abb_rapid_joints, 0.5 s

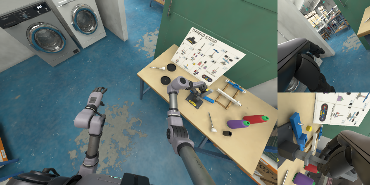R joints 30 -4 59 -75 -87 14, 538 -403 123, -52 -76 -39, 83 -56 -1, 8, tips 15 35 124, 21 58 125, 5 57 125, -12 43 56, -28 40 51. L joints -22 2 137 -5 -53 5, 408 291 119, 43 6 -90, -90 -4 -43, 96, tips 15 12 123, 26 -105 124, 5 -106 125, -16 -106 122, -40 -102 103. Torso joints 369. Base. Head 9 67. Camera 218 9 739, 39 6 -92, 16 -99 0
T_ROB_R: MoveAbsJ [30.3,-4.5,58.7,-75.1,-86.9,13.7], vmax, fine, tool0;
T_ROB_R: g_MoveTo 7.9;
T_ROB_R: Set_thumb [15.2,34.7,123.7];
T_ROB_R: Set_index [21.4,57.8,125.2];
T_ROB_R: Set_middle [5.0,57.3,125.4];
T_ROB_R: Set_ring [-11.8,42.8,55.8];
T_ROB_R: Set_little [-27.8,40.2,50.8];
T_ROB_L: MoveAbsJ [-22.0,2.0,137.0,-5.0,-52.9,4.8], vmax, fine, tool0;
T_ROB_L: g_MoveTo 96.0;
T_ROB_L: Set_thumb [15.0,12.0,123.1];
T_ROB_L: Set_index [25.9,-105.5,124.4];
T_ROB_L: Set_middle [5.0,-106.2,125.3];
T_ROB_L: Set_ring [-16.1,-106.4,121.7];
T_ROB_L: Set_little [-39.7,-102.0,103.2];
Set_torso [369.3];
Set_base [0.0,0.0,0.0];
Set_head [9.2,66.6];

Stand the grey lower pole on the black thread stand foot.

T_ROB_R: MoveAbsJ [30.3,-4.4,56.9,-75.2,-86.3,15.5], vmax, fine, tool0;
T_ROB_R: g_MoveTo 0.0;
T_ROB_R: Set_thumb [18.8,62.8,111.6];
T_ROB_R: Set_index [20.3,42.5,118.8];
T_ROB_R: Set_middle [5.0,43.4,118.4];
T_ROB_R: Set_ring [-11.6,42.4,56.2];
T_ROB_R: Set_little [-27.5,39.9,51.1];
T_ROB_L: MoveAbsJ [-22.0,2.1,137.0,-5.0,-52.9,4.9], vmax, fine, tool0;
T_ROB_L: Set_thumb [15.0,11.9,123.1];
T_ROB_L: Set_index [25.9,-105.4,124.4];
Set_base [0.0,-0.3,0.0];
